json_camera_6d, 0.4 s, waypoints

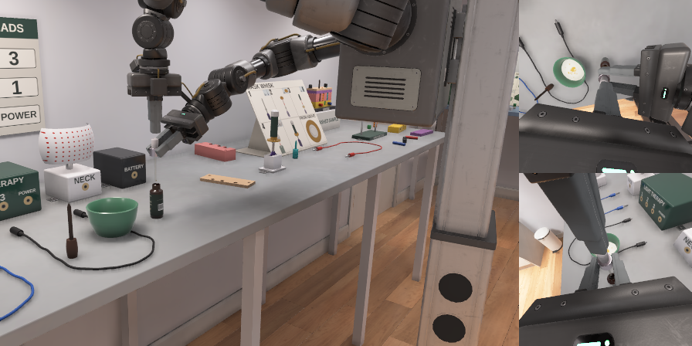R -237 -53 1098, -59 65 -48, -74 -20 64, 24. L -237 -103 1085, -4 97 26, 89 -8 44, 0. Base. Camera 403, 4 -97 -26
{"right": {"position": [-0.237, -0.053, 1.098], "rotation": [-0.318, -0.736, -0.598, -0.744, -0.197, 0.639], "gripper": 0.024}, "left": {"position": [-0.237, -0.103, 1.085], "rotation": [-0.451, -0.245, 0.858, 0.892, -0.083, 0.445], "gripper": 0.000}, "base": [0.000, 0.000, 0.000]}

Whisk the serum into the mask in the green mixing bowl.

{"right": {"position": [-0.237, -0.023, 1.107], "rotation": [-0.317, -0.737, -0.597, -0.744, -0.197, 0.638], "gripper": 0.000}, "left": {"position": [-0.237, -0.103, 1.085], "rotation": [-0.451, -0.244, 0.858, 0.892, -0.083, 0.445], "gripper": 0.000}, "base": [0.000, 0.000, 0.000]}
